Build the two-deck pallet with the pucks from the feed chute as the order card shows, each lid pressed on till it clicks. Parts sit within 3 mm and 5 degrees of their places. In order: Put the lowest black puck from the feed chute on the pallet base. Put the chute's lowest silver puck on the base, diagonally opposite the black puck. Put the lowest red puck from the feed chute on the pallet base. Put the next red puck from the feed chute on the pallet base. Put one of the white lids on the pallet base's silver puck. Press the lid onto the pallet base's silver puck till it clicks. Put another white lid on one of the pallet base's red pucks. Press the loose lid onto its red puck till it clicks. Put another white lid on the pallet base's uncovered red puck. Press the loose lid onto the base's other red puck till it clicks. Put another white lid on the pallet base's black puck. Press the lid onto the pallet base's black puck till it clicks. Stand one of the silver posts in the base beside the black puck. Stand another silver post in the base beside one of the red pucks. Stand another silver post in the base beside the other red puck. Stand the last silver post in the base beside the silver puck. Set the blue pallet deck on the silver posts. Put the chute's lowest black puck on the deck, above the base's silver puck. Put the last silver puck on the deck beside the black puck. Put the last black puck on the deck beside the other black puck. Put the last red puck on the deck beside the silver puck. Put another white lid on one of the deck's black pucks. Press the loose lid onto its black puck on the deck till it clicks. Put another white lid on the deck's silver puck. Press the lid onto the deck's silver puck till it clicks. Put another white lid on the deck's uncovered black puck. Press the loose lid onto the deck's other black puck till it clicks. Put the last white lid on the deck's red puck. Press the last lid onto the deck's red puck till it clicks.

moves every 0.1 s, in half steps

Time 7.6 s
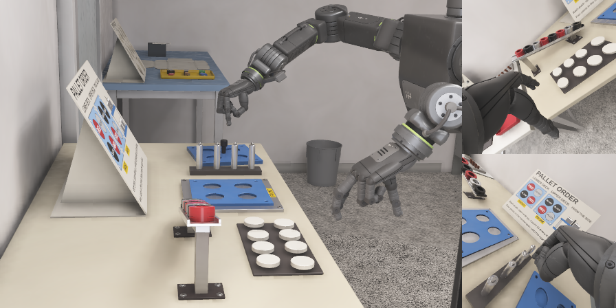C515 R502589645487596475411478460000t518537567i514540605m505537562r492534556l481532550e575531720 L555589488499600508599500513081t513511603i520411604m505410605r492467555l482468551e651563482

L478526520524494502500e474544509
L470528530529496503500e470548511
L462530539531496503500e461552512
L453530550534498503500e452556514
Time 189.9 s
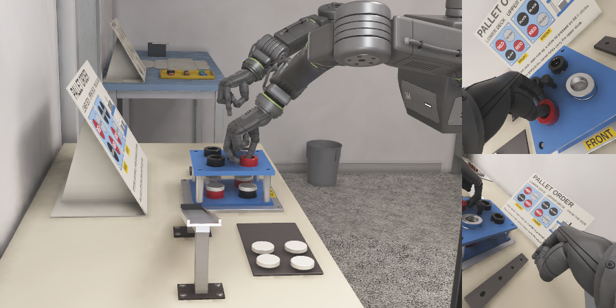C515 R502583646487596475411478461000t517537567i515540604m505537562r492534555l481533551e577529721 L508595585500600500599500511013t513475604i521450605m505449605r491464547l481465543e555522521

L501496498t500503500m500494500r500502505l500501503
L503486500t500502500i499496500r500501504l501502505
L503472497m501499500
L503456490r500500505l500500502e512472489
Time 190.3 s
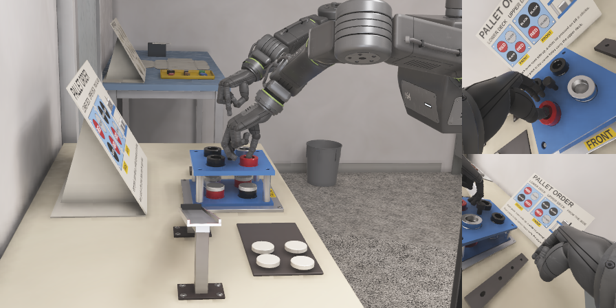C515 R502583646487596475411478461000t517537567i515540604m505537562r492534555l481533551e577529721 L508593585500600500599500511020t513477604i520444605m505445605r492466552l482467548e556521520

L505446475l500500501e519466477
L509456445r500501502l500500501e531472453
L514472415t500503500i500497500m500496500r500500501l501501502e545484428
L517490386t500508500i500491500m500491500e558498408
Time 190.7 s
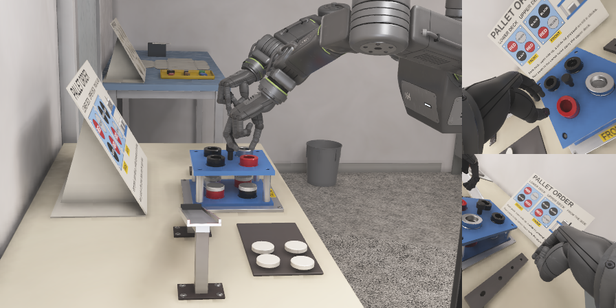C515 R502583646487596475411478461000t517537567i515540604m505537562r492534555l481533551e577529721 L509586575500600500599500511023t513479604i520443605m506443605r492466555l482467550e561517513

L519496370t500513500i500486500m500486500e570504400
L521500362t500511500i500489500e580510400
L521504362e587516405
L520522363e587524414
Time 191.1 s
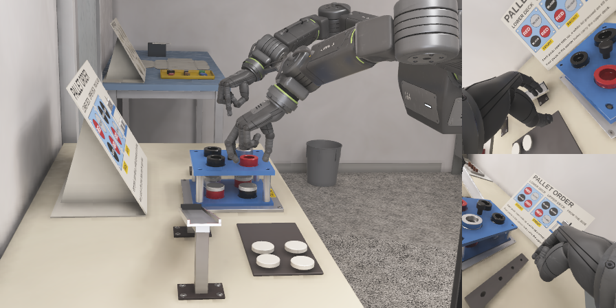C515 R502583646487596475411478461000t517537567i515540604m505537562r492534555l481533551e577529721 L512586552499600500599500511047t512490604i520431605m506431605r492466555l482467550e574518496

L519540368e585538423
L518558372e582558430
L519572378e573566444
L518580382
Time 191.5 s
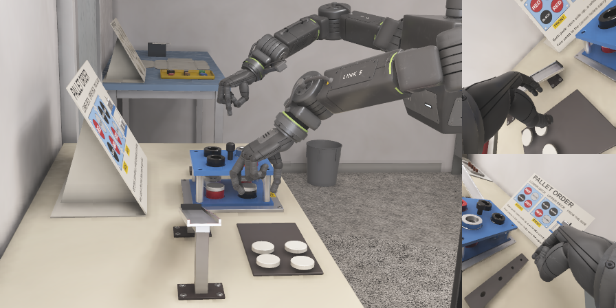C515 R502583646487596475411478461000t517537567i515540604m505537562r492534555l481533551e577529721 L515596530500600501599500510048t512491604i520430605m506430605r492466555l482467550e588526483

L517580392e561556465
L515566413e546544476
L511548436
L507526467
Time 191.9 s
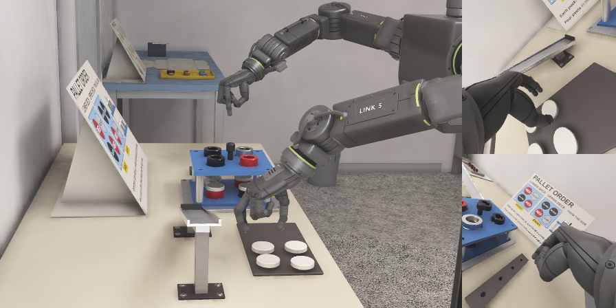C515 R502582646487596475411478461000t517537567i515540604m505537562r492534555l481533551e577529721 L517607516500600500599500510048t512491604i520430605m506430605r492466555l482467550e597534478

L504510485
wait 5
L502500501
hold
hold
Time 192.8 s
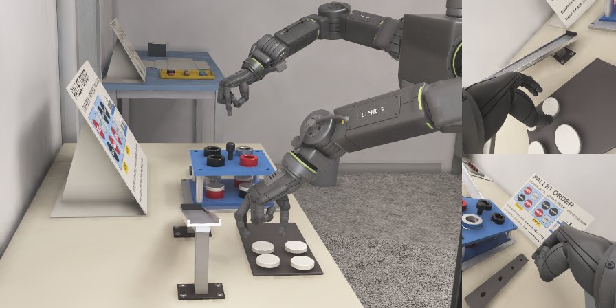C515 R502583646487596475411478461000t517537567i515540604m505537562r492534555l481533551e577529721 L517608515500600500599500511048t512491604i520430605m506430605r492466555l482467550e598535478

hold
hold
L502498501
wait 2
L502510501
L503522503
L502534501
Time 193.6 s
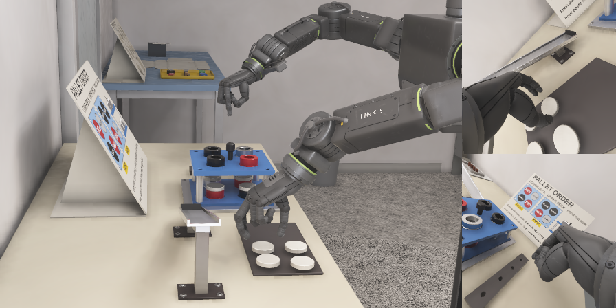C515 R502583646487596475411478461000t517537567i515540604m505537562r492534555l481533551e577529721 L517610515500600500599500511048t512491604i520430605m506430605r492466555l482467550e598536478

L502536501
L502528501
Lt500496500i500503500m500503500
L502506501t500494500i500505500m500505500
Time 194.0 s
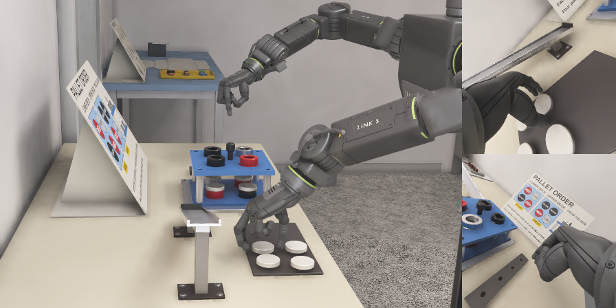C515 R502583646487596475411478461000t517537567i515540604m505537562r492534555l481533551e577529721 L517615515500600500599500511047t512491604i520431605m506431605r492466555l482467550e596538479

hold
Lt500495500i500505500m500505500
L503500500t500496500i500505500m500505500
Lt500496500i500505500
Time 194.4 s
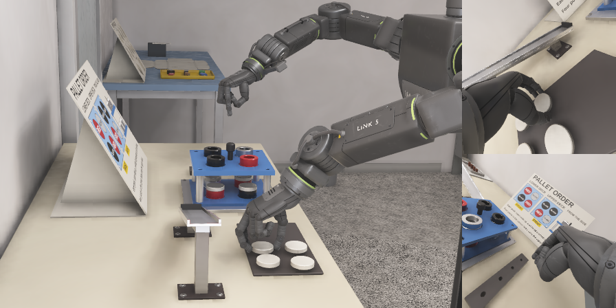C515 R502583646487596475411478461000t517537567i515540604m505537562r492534555l481533551e577529721 L517615515500600500599500511036t513485604i520437605m506436605r492466555l482467550e596538479

Lt500499500i500501500m499500500
Lt501494499i500502499m500502499r500500499l500500499
L502498501t501488498i499504499m500504499r500500497l500500498
L502486501t501486498i499506499m500506499
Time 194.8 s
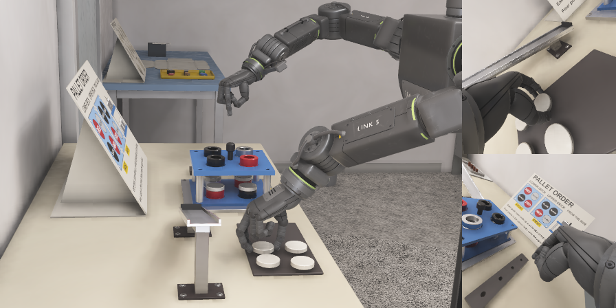C515 R502583646487596475411478461000t517537567i515540604m505537562r492534555l481533551e577529721 L517615515500600500599500511035t513484604i520437605m506437605r492466554l482467549e596538479

L499470504l501500498
L494442523t501487498i500508499m500508498r500500498l501499498
L487420547r500500498
L481408576r500500498l500500498e461462519
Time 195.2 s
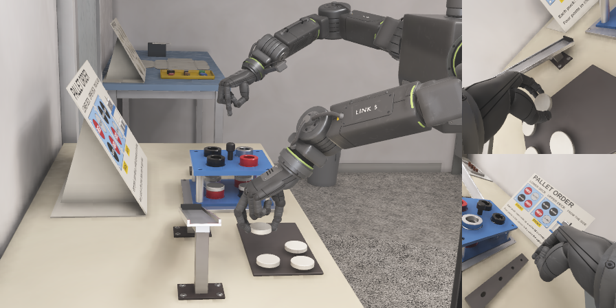C515 R502582646487596475411478461000t517537567i515540604m505537562r492534555l481533551e577529721 L515606520500600500599500511034t513484605i520438605m506437605r492466551l483467547e596535479

L476406595e439456533
L471408603r500500498l500500498e429452542
L470408608e425452549
L472412609e426450558
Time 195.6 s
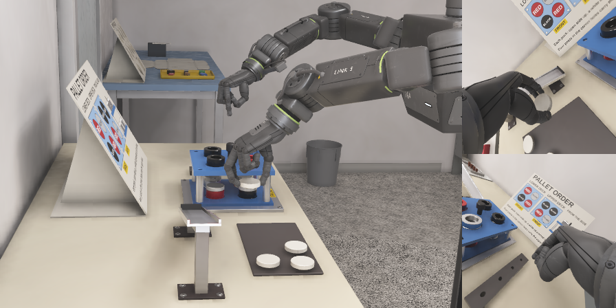C515 R502583646487596475411478461000t517537567i515540604m505537562r492534555l481533551e577529721 L510590537500600500599500511034t513484605i521438605m506437605r492466549l482467545e585528485

L471416613t501486497m499507498r500499498l500499499
L468432619
L466450628
L465472632e414476600
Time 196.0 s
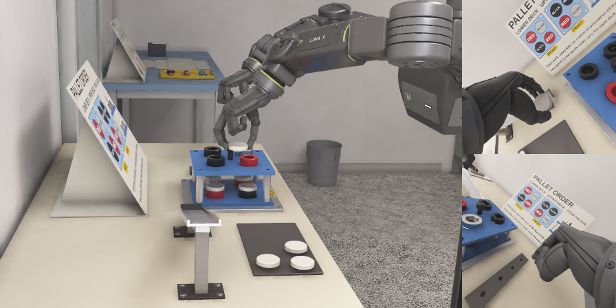C515 R502583646487596475411478461000t517537567i515540604m505537562r492534555l481533551e577529721 L504579558500600500599500511034t513484605i521438605m505437605r492465548l482466544e572520497

L464488634r500499499l500499499e418484608
L464496634e425492612
L465500632e432502616
L465506630e441510618
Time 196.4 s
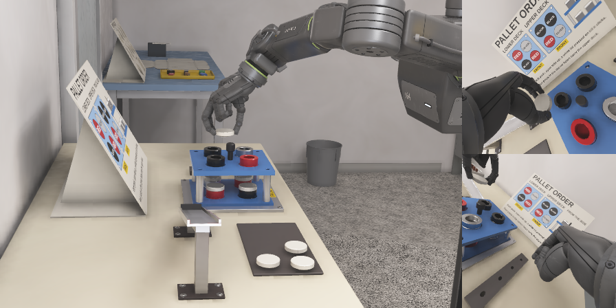C515 R502583646487596475411478461000t517537567i515540604m505537562r492534555l481533551e577529721 L498578582501600500599499511034t513484604i521438605m505437605r492464547l482465543e559518516

L467514624e450518617
L473534605
L479548581
L487550549
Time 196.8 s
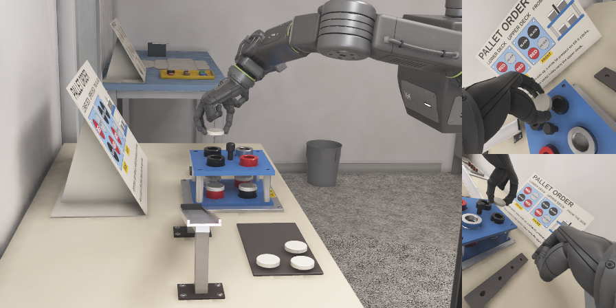C515 R502583646487596475411478461000t517537567i515540604m505537562r492534555l481533551e577529721 L493584600501600500599499511034t513484604i521438605m505437605r492464547l482465543e551522534

L492540525502500501500
L499524507
hold
hold
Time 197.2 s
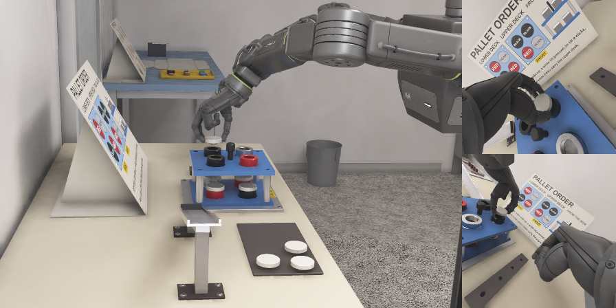C515 R502583646487596475411478461000t517537567i515540604m505537562r492534555l481533551e577529721 L492588602500600500599500511034t513484604i521438605m505437605r492464547l482465543e550526538

hold
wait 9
L501498496
hold
hold
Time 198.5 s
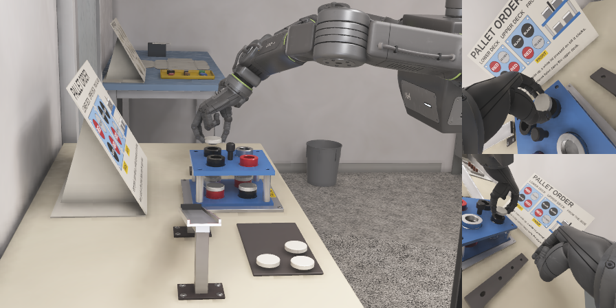C515 R502583646487596475411478461000t517537567i515540604m505537562r492534555l481533551e577529721 L492588601500600500599500511034t513484604i521438605m505437605r492464547l482465543e550526538

hold
L504502498
L503508500
L503514500
L501520498
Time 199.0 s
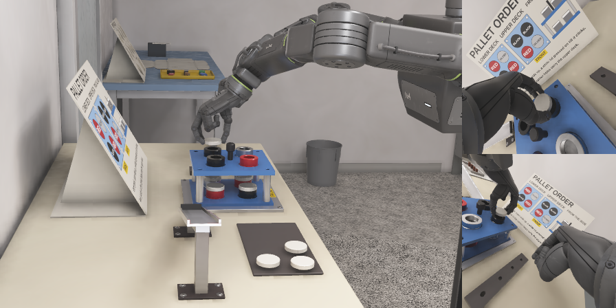C515 R502583646487596475411478461000t517537567i515540604m505537562r492534555l481533551e577529721 L492589602500600500599500511034t513484604i521438605m505437605r492464547l482465543e550526538

L503518497i498507498m501507498r499499500
L503514497t500490498i498506499m501505499
Lt500496500i500502500m500502500r500500499
L501500498t500501500i501499500m499499500r501501500
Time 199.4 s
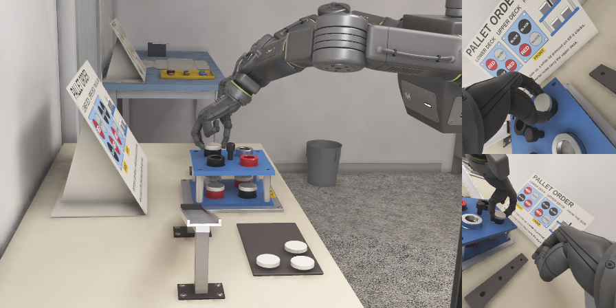C515 R502583646487596475411478461000t517537567i515540604m505537562r492534555l481533551e577529721 L492592602500600500599500511034t513485605i520438605m506437605r491464547l482465543e550528538

Li501499500m499498500
Lt500501500i500498500m500498500
Lt500502500i500497500m500497500
L504496498t500505500i500494500m500494500r500500501l500500501
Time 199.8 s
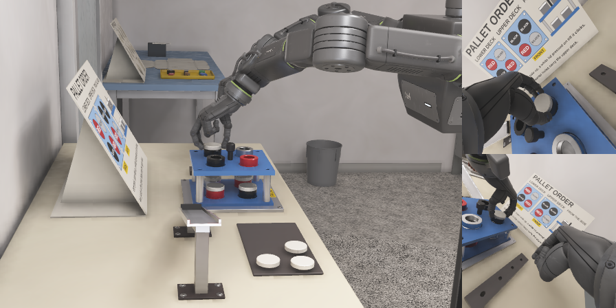C515 R502583646487596475411478461000t517537567i515540604m505537562r492534555l481533551e577529721 L492592601500600500599500511039t513487605i521436605m505435605r492465547l482465543e550528538

L504486498t500506500i500494500m500495500r500501503
L504470498t500504500r499501506l500502504e503482500
L506446489l501503504e506466492
L511428478l501502504
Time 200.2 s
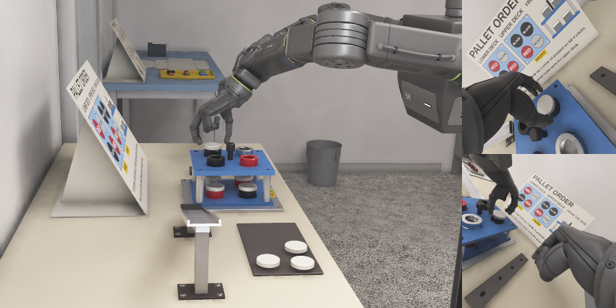C515 R502583646487596475411478461000t517537567i515540604m505537562r492534555l481533551e577529721 L492588601500600500599500511049t512492605i521430605m505430605r492466552l482467546e550525538

L524432450i499500500r500500502l500500503
L538454423r500500502
L550488396t500499500l500500502e535484402
R502498494 L556516383e544496391
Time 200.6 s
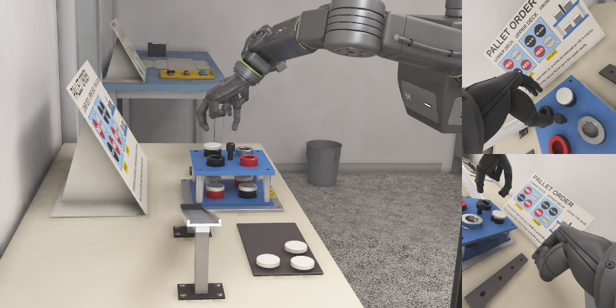C515 R502583646487596475411478461000t517537567i515540604m505537562r492534555l481533551e577529721 L497579590500600500599500511049t512492605i520430605m505430605r492466555l482467549e554519525

R498498483 L560536375r500500501e551508389
R495498465 L561544374e558518390
R487498432 L561548374e566522393
R482500399 L561550374
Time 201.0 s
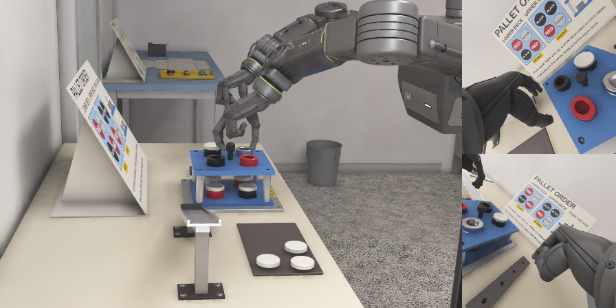C515 R501583641487596475411478461000t517537567i515540604m505537562r492534555l481533551e573528719 L507586569499600500599500511049t513491605i520430605m505430605r492466555l482467550e564521506

R477500377e405484421 L562550372
R476500366e404488409 L562550372498500499500
R476502366e407494399 L562548375
R478508370e417502397 L563548378
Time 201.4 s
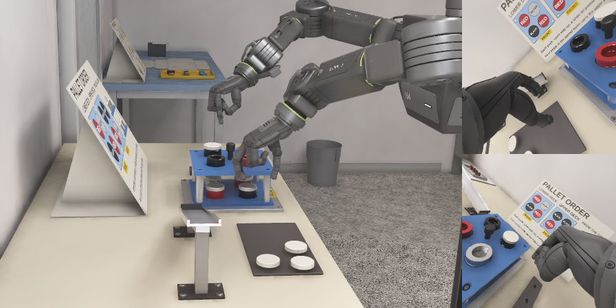C515 R496583620488596475410478461000t517537567i515540604m505537562r492534555l481533551e557526704 L517594547500600500599500511049t513491605i520430605m505430605r492466555l482467550e580527489

R483516389 L563546378
R486520413 L560546381
R491516445 L557544388
R496510473 L549542403
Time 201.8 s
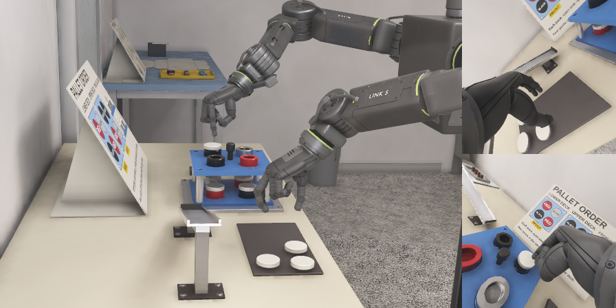C515 R493586603487596475410478461000t517537567i515540604m505537562r492534555l481533551e547528691 L527603526500600500599500510049t513491605i520430605m505430605r492466555l482467550e600533477

R499502492 L536534429
R500500500 L524524452
L514514477
hold
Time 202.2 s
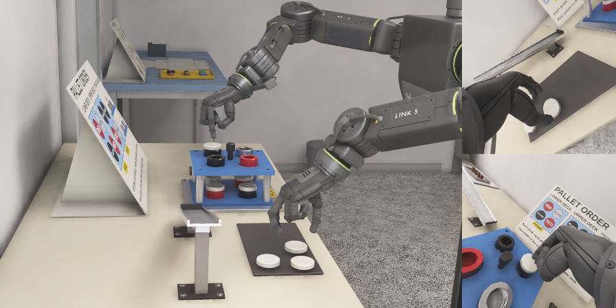C515 R492587602487596475411478461000t517537567i515540604m505537562r492534555l481533551e546529690 L532608516500600500599500511049t513491605i520430605m505430605r492466555l482467550e611537474

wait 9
L502498501
hold
R502498504 L502498504
L501498506
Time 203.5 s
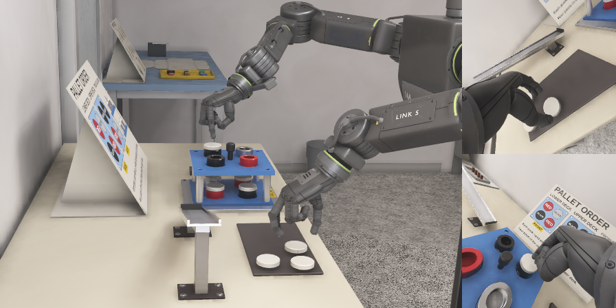C515 R492587602487596475411478461000t517537567i515540604m505537562r492534555l481533551e546529690 L532608516500600500599500511049t513491605i520430605m505430605r492466555l482467550e611537474

hold
R502500504
L502498501
hold
L502500501
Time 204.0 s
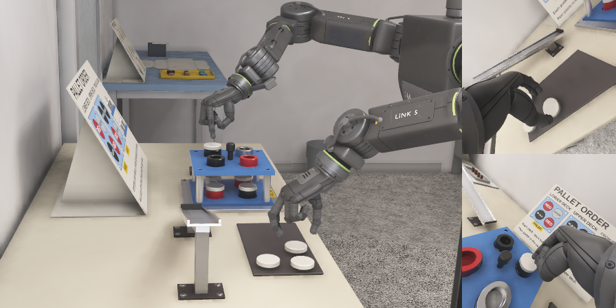C515 R492587602487596475411478461000t517537567i515540604m505537562r492534555l481533551e546529690 L532608516500600500599500511049t513491605i520430605m505430605r492466555l482467550e610537474

R503506503 L502510501
R503514503 L503522503
R502522501 L503534503
R502528501500498500500 L503538503
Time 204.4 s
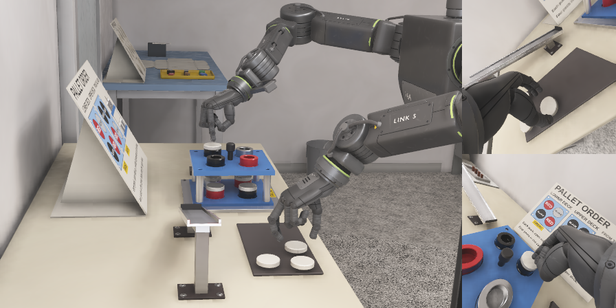C515 R492589602487596475411478461000t517537567i515540604m505537562r492534555l481533551e546530690 L532611516500600500599500511049t513491605i520430605m505430605r492466555l482467550e609538474

R502530501 L502530501
R503528503i500499500 Lt500498500i500503500m500503500
R504530501i500499500 L502508501t500496500i500505500m500505500
Ri499500500 Lt500496500
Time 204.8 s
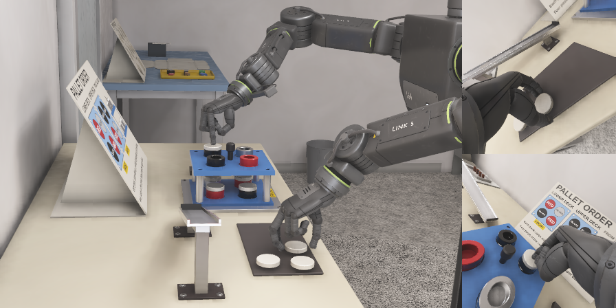C515 R493590602486596474411476460000t517537567i515540604m505537562r492534555l481533551e546532690 L532615517500600500599500511045t513490605i520433605m505432605r492466555l482467550e607538475

R502528501i499501500 L497504500t500496500i500505500m500505500
R500526503 L497502500t500496500i500505500m500505500
R500518503i499502501 Lt500496500i500505500m500505500
R502506501 Lt500501500i500505500m500505500
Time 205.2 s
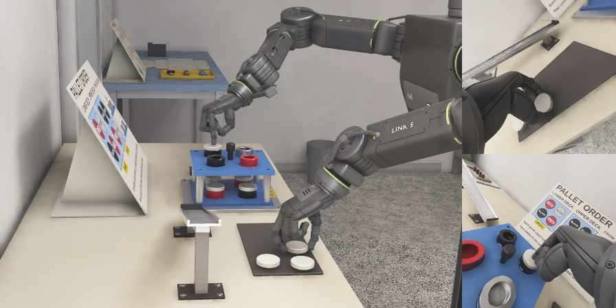C515 R493591602486596474411476460000t517537567i515539604m505537562r492534555l481533551e546532690 L532616516500600500599500511036t513487605i520438605m505438605r492466555l482467550e607539475

R502498501e500486497 Lt500496499i500501499m500501499
R502492504 L499496502t501490498i500503499m500502499r500500498l500500499
R504476511 L500486503t501483497i500504499m500504498l501500498
R506458524i500501500 L502470507t501485498r500500497
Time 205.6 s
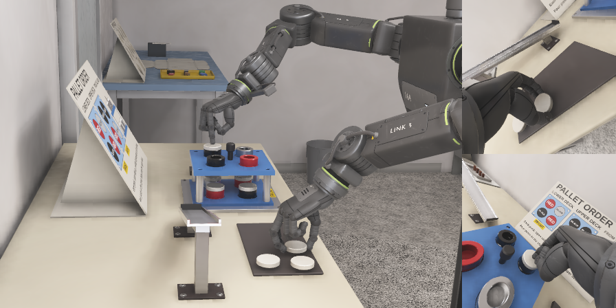C515 R492589603487596475411478460000t517537567i514541605m505537562r492534555l481533551e546530690 L531615516500600500599500511035t513485604i520438605m505438605r492466554l482467549e608539475

R515454554 L499442526i499507499m500507498l501499498
R521462585 L492418550i499508499r500500498l501500498
R525478614e565486588 L483406577r500500498
R527490630e578492594 L476406597r500500498l500500498
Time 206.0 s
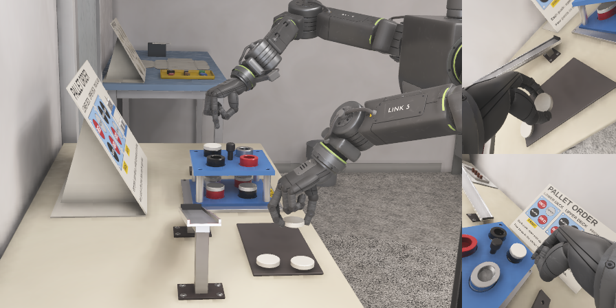C515 R495583614487596475411477460000t517537567i515540604m505537562r492534555l481533551e554526701 L530603523500600500599500511034t513485605i520438605m505438605r492466552l483467547e605536475

R528498635e588498594 L476408607
R529500634e593506588 L476410610r500500498l500500498
R526500618e586508572 L476412613e405456548
R523500600e575516557 L475418614e403454560
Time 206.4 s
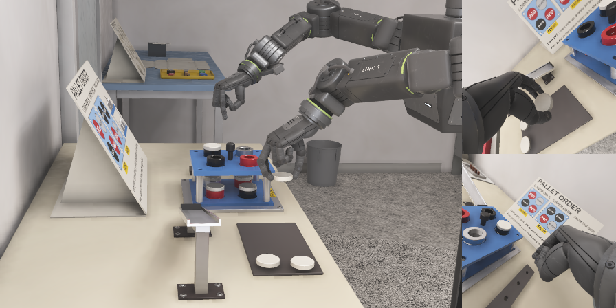C515 R500582637487596475411477460000t517537567i515541604m505537562r492534555l481533551e569527716 L525588542500600500599500511034t513485605i520438605m505438605r492466550l482467545e590528482

R516500568e553518536 L471434622r500499498l500499499e399436577
R509500542e532516521 L469452628e398416600
R505500519 L468472632e402414621
R504500508 L470486633e412430627
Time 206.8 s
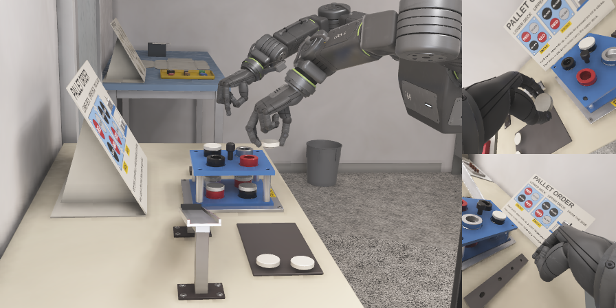C515 R501583646487596475411478460000t517537567i515541604m505537562r492534555l481533551e577530721 L520579563500600500599500511034t513485605i520438605m505438605r492465548l482466544e573515498

L470494633e419458628
L470498633e430470631
L471506632e441478633
L472516625e449494627
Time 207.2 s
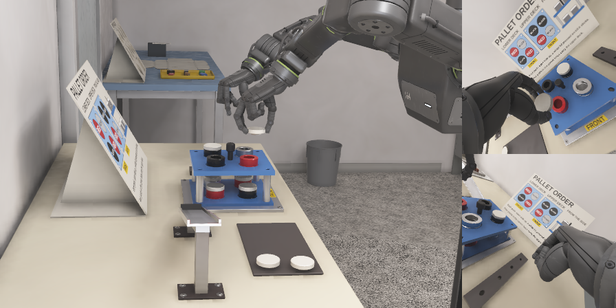C515 R502583647487596475411478460000t517537567i515541604m505537562r492534555l481533551e577530722 L515578587501600499599499511034t513485605i520438605m505438605r492465548l482466544e560508521

L477536606e457518608
L482550581e464536584
L489550548e475536552
L495538522
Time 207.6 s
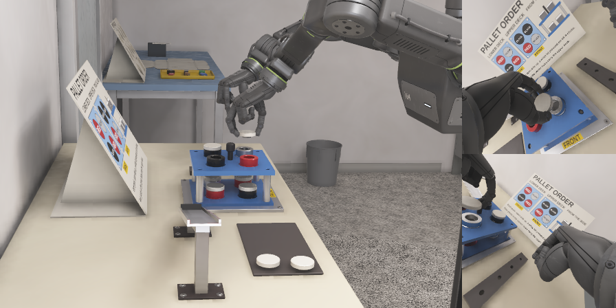C515 R501583647487596475411478460000t517537567i515541604m505537562r492534555l481533551e577530722 L511585603501600499599499511034t513485605i520438605m505438605r492465548l482466544e554512537

L501522506
hold
hold
L501500498
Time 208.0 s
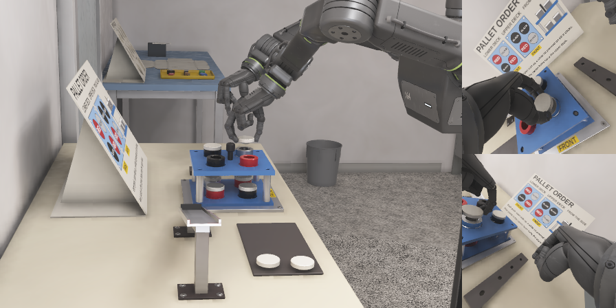C515 R502583647487596475411478460000t517537567i515541604m505537562r492534555l481533551e577530722 L511588604500600500599500511034t513485605i520438605m505438605r492465548l482466544e553513539

hold
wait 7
R503498497
R502498494 L503498497
L504498495
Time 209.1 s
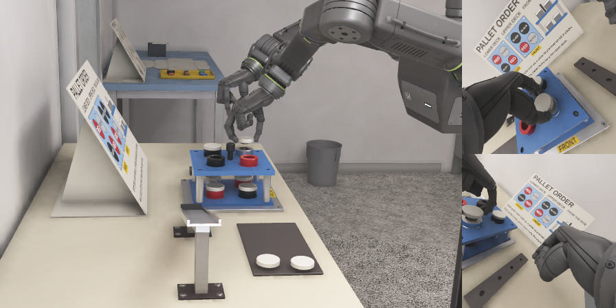C515 R502583646487596475411478460000t517537567i515541604m505537562r492534555l481533551e577530721 L510588603500600500599500511034t513485605i520438605m505438605r492465548l482466544e553514538

hold
hold
hold
L500504497
L500508497
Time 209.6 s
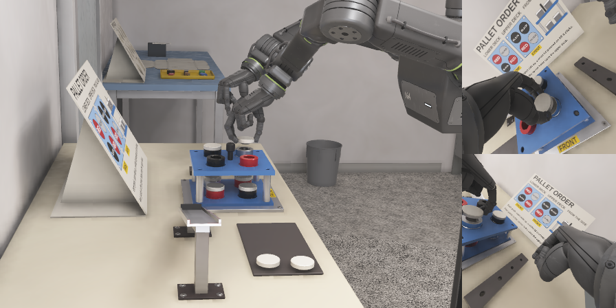C515 R502583646487596475411478460000t517537567i515541604m505537562r492534555l481533551e577530721 L510589603500600500599500511034t513485605i520438605m505438605r492465548l482466544e553514538

L500516497
L503520497
L503518497
L503512497t501490498i499506499m500505499r500499499l500499499
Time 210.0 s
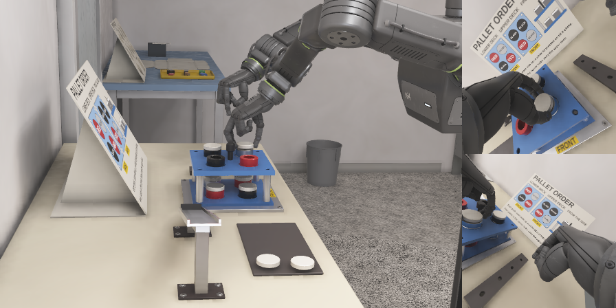C515 R501583646487596475411478460000t517537567i515541604m505537562r492534555l481533551e577530721 L510592603500600500599500511034t513485605i520438605m505438605r492465548l482466544e552516538

Lt500496500i500502500m500502500l500499500
Lt500501500i500499500m500499500r500501500l500500501
Lt500501500m500499500r500501501l500501501
Lt500502500i500498500m500498500
Lt500502500i500497500m500497500
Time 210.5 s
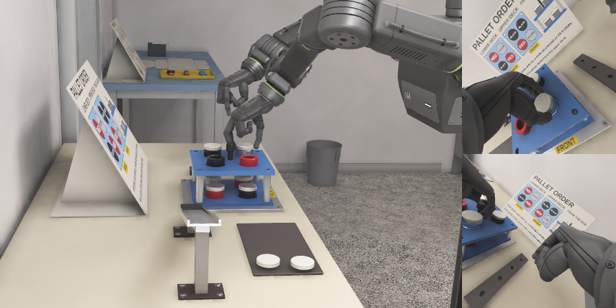C515 R502583646487596475411478460000t517537567i515541604m505537562r492534555l481533551e577530721 L510592603500600500599500511038t513487605i520437605m505437605r492466548l482466544e552516538

L501496498t500505500i500494500m500494500r500500501
L501486498i500494500m500494500r500500503l500500501
L503470497t500503500r500501503l501502503
L503450490r500501503l501501504
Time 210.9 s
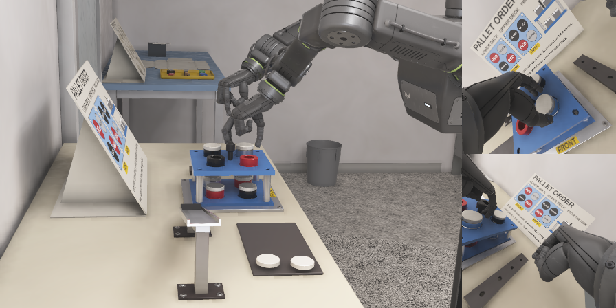C515 R501583646487596475411478460000t517537567i515541604m505537562r492534555l481533551e577530721 L510590603500600500599500511048t513491605i520431606m505431605r492466551l482467545e552515538

L504434477r500500504e519460474
L506440445l500500502e526460446
L509458414r500499503l500500502e533470423
L512482385r500500502e540486398
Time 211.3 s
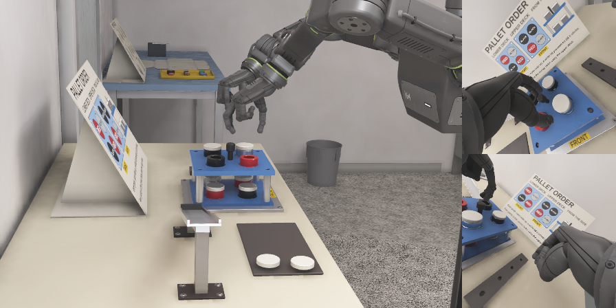C515 R502583646487596475411478460000t517537567i515541604m505537562r492534555l481533551e577530721 L511581596500600500599500511049t513492605i520430605m505430605r492466554l482468549e556509530

L512500370e545500389
L513516362e552512384
R503498497 L513530362e555520390
R506498484 L513540362e560528397
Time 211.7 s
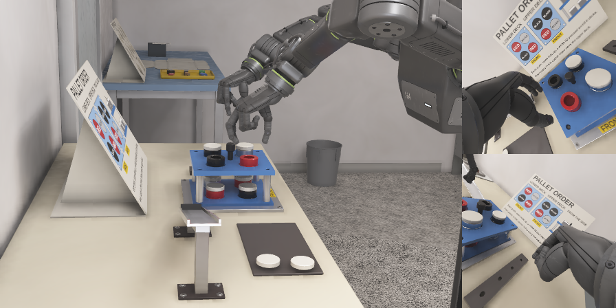C515 R502583646487596475411478460000t517537567i515541604m505537562r492534555l481533551e577530721 L512583573500600500599500510049t513492605i520430605m505430605r492466556l482467550e565510510

R511498465 L515544364
R518498432 L513546362500500500500e573558397
R524500400 L513548362e580572400
R527500377 L514550361e585578410
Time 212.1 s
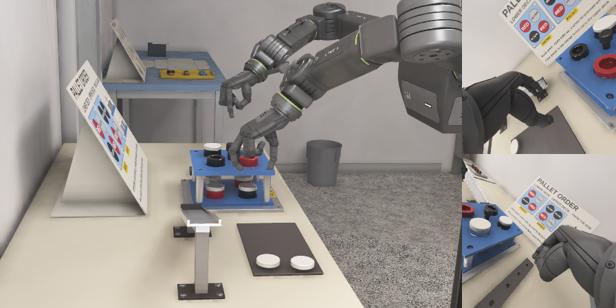C515 R504583637487596475411478460000t517537567i515541604m505537562r492534555l481533551e571529718 L514590550500600501599500510049t513492605i520430605m505430605r492466556l482467550e577519492

R530500367 L514550361e590574424
R531504369 L516548362e593562435
R531512378 L515546364
R526518400 L513546365
